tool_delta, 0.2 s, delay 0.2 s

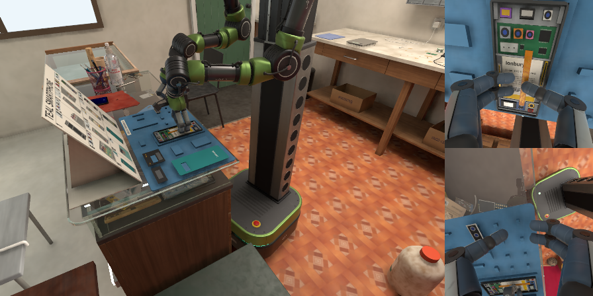R -223 468 1004, 0 100 0, 92 0 40, 31, tips 0 -25 130, 12 24 130, -12 23 131. L -166 488 789, 6 99 -12, -48 14 87, 9, tips 0 12 127, 12 -14 131, -12 -14 131. Base. Camera 501, -2 59 81, 100 3 0

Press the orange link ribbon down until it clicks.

R455483493500500500501t500500500i500500500m500500500 L501467467499499494510t500509506i500500500m500500500 B500500500
